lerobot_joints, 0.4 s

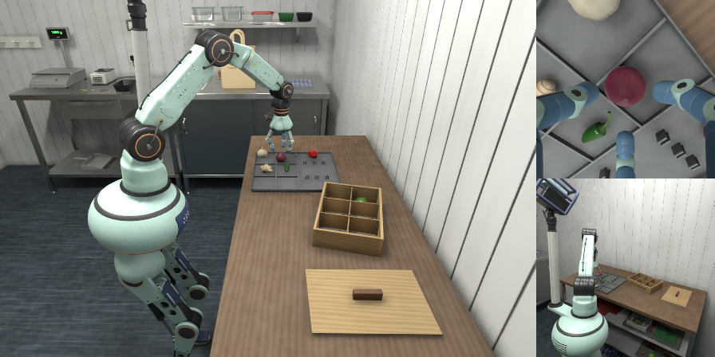R joints -38 38 86 -5 52 27, 442 347 73, 1 -1 -100, 97 25 0, 53, tips 0 -34 147, 30 17 147, -30 17 146. Torso joints 302. Base. Camera 405 -1005 673, -1 87 -49, 100 1 -1
{"j1.pos": -38.0, "j2.pos": 37.8, "j3.pos": 86.0, "j4.pos": -5.4, "j5.pos": 51.7, "j6.pos": 26.9, "grip.pos": 37, "thumb_x.pos": 0.0, "thumb_y.pos": -34.4, "thumb_z.pos": 146.6, "index_x.pos": 30.0, "index_y.pos": 16.9, "index_z.pos": 146.6, "middle_x.pos": -30.1, "middle_y.pos": 17.0, "middle_z.pos": 146.3, "t1.pos": 301.9, "forward.pos": 0.0, "left.pos": 0.0, "turn_left.pos": 0.0}

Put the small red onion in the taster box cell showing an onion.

{"j1.pos": -37.8, "j2.pos": 39.1, "j3.pos": 86.5, "j4.pos": -5.4, "j5.pos": 49.9, "j6.pos": 26.9, "grip.pos": 37, "thumb_x.pos": 0.0, "thumb_y.pos": -33.9, "thumb_z.pos": 146.6, "index_x.pos": 30.2, "index_y.pos": 16.9, "index_z.pos": 146.5, "middle_x.pos": -29.5, "middle_y.pos": 17.1, "middle_z.pos": 146.2, "t1.pos": 301.9, "forward.pos": 0.0, "left.pos": 0.0, "turn_left.pos": 0.0}
